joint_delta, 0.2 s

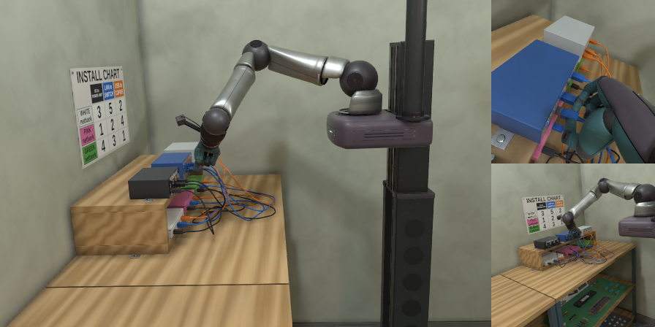R joints 23 76 60 97 70 -93 -8, 584 19 150, 38 -6 -92, 0 -100 7, 4, tips 19 33 107, 18 58 108, 7 45 63, -10 43 56, -22 42 51. Torso joints 847. Base. Camera 341 1432 496, 5 -97 -22, -100 -4 -5

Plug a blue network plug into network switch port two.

R489506493487492492521496t504530478i508473476m500500500r500499500l501500500 B500500500
